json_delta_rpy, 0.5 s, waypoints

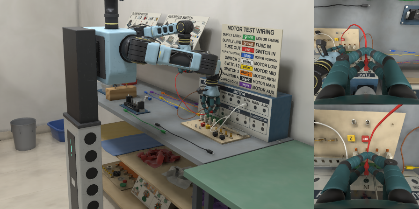R 522 -149 883, -2 0 -100, -4 100 0, 0, tips 18 -3 131, 19 7 132, -19 10 130, -19 -11 130. L 456 2 1076, -1 0 -100, -2 100 0, 0, tips 19 3 131, 19 -6 132, -19 -12 131, -19 10 131. Base. Camera -653 -1585 1437, 49 83 -27, 86 -51 1

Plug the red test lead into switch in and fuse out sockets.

{"right": {"position": {"x": 23.6, "y": -0.8, "z": -21.4}, "rotation": {"roll": 0.0, "pitch": -1.1, "yaw": -0.3}, "thumb": {"thumb_x": 0.0, "thumb_y": 27.3, "thumb_z": -19.0}, "index": {"index_x": 0.0, "index_y": -39.2, "index_z": -30.5}, "middle": {"middle_x": 0.0, "middle_y": -35.2, "middle_z": -25.6}, "ring": {"ring_x": 0.0, "ring_y": 35.8, "ring_z": -24.8}}, "left": {"position": {"x": 0.9, "y": -0.5, "z": 1.3}, "rotation": {"roll": -0.1, "pitch": -0.1, "yaw": -0.6}, "thumb": {"thumb_x": -0.1, "thumb_y": -26.0, "thumb_z": -18.0}, "index": {"index_x": 0.0, "index_y": 38.9, "index_z": -31.0}, "middle": {"middle_x": 0.0, "middle_y": 37.6, "middle_z": -27.6}, "ring": {"ring_x": 0.0, "ring_y": -37.4, "ring_z": -27.6}}}
